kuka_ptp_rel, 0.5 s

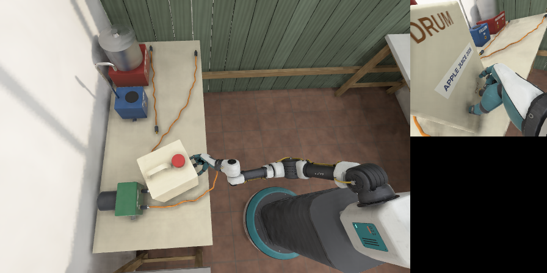R joints 13 24 77 -21 -39 118, 586 -480 918, 82 12 -56, 14 -99 0, 55, tips 9 -1 124, 15 95 126, 6 44 74, -10 40 66, -21 39 59. Torso joints 396. Base. Camera 611 -234 2021, -11 -34 -93, -96 28 2

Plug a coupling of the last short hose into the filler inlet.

PTP_REL {A1 3.24, A2 -4.07, A3 -3.14, A4 -7.23, A5 -2.45, A6 3.54}
GRIP(54.3)
SET_thumb({thumb_x 6.2, thumb_y 0.4, thumb_z 0.6})
SET_base({forward -0.4, left -0.1, turn_left -0.08})
